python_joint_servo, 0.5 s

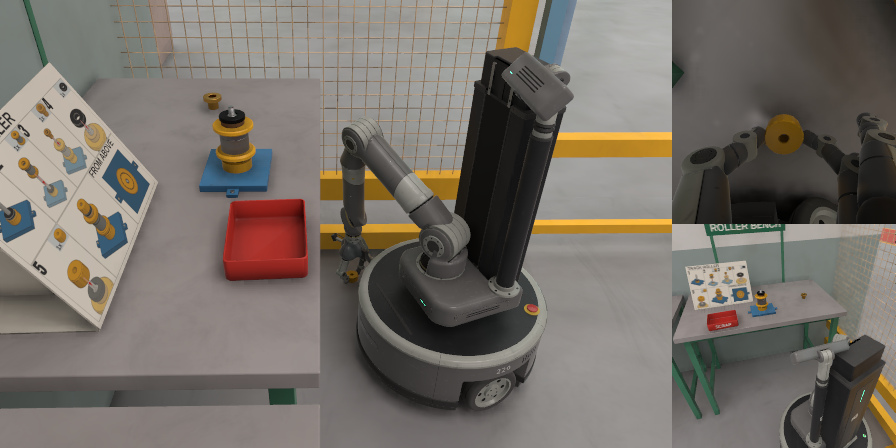R joints 62 51 -13 121 46 15 32, 170 -403 56, -1 0 -100, -91 -42 0, 45, tips 0 -35 175, 30 102 174, 0 32 178, -30 104 173. Torso joints 111. Camera 849 1088 1490, -31 -75 -59, -93 37 1
arm.servo_j([1.082, 0.890, -0.231, 2.120, 0.798, 0.266, 0.557])
arm.gripper.move(0.045)
arm.move_thumb(0.000, -0.035, 0.175)
arm.move_index(0.030, 0.102, 0.174)
arm.move_middle(0.000, 0.032, 0.178)
arm.move_ring(-0.030, 0.104, 0.173)
torso.move(0.111)

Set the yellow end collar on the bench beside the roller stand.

arm.servo_j([1.077, 0.886, -0.238, 2.122, 0.801, 0.272, 0.552])
arm.gripper.move(0.030)
arm.move_thumb(0.000, -0.012, 0.168)
arm.move_index(0.030, 0.097, 0.176)
arm.move_middle(0.000, -0.002, 0.165)
arm.move_ring(-0.030, 0.109, 0.169)
torso.move(0.161)
